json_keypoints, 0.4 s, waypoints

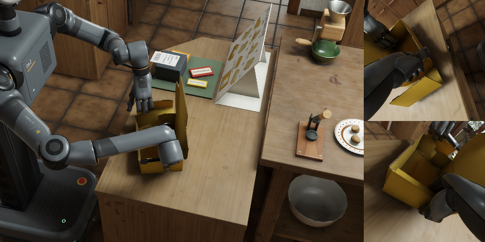R 633 -139 830, 4 0 -100, -23 97 -1, 3, tips 16 38 122, 24 57 124, 6 59 123, -14 61 120. L 472 107 893, -1 34 -94, -35 88 32, 0, tips 66 -95 80, 27 -80 105, 6 -85 111, -16 -79 106. Base. Camera 861 -1195 2179, -12 69 -72, 98 21 4
{"right": {"points": [628.1, -139.6, 949.4, 635.6, -150.6, 829.6, 630.4, -128.1, 829.4], "thumb": [15.6, 38.2, 122.3], "index": [24.4, 56.6, 123.5], "middle": [5.6, 59.1, 123.2], "ring": [-13.9, 61.4, 120.2]}, "left": {"points": [473.7, 66.4, 1005.4, 468.4, 116.0, 895.8, 475.5, 98.5, 889.3], "thumb": [66.5, -95.2, 79.7], "index": [27.2, -80.5, 104.8], "middle": [5.6, -84.9, 110.6], "ring": [-15.8, -79.2, 105.7]}, "base": [0.0, 0.0, 0.000]}

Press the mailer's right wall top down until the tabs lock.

{"right": {"points": [629.6, -140.6, 946.3, 636.0, -148.7, 826.3, 631.5, -129.2, 826.4], "thumb": [23.3, 71.3, 104.3], "index": [22.4, 37.9, 114.8], "middle": [5.6, 48.4, 118.3], "ring": [-13.9, 56.0, 118.4]}, "left": {"points": [473.7, 68.8, 1001.4, 468.4, 118.8, 892.0, 475.5, 101.3, 885.5], "thumb": [66.9, -94.8, 79.0], "index": [27.3, -80.3, 104.8], "middle": [5.6, -84.8, 110.6], "ring": [-16.0, -79.1, 105.6]}}
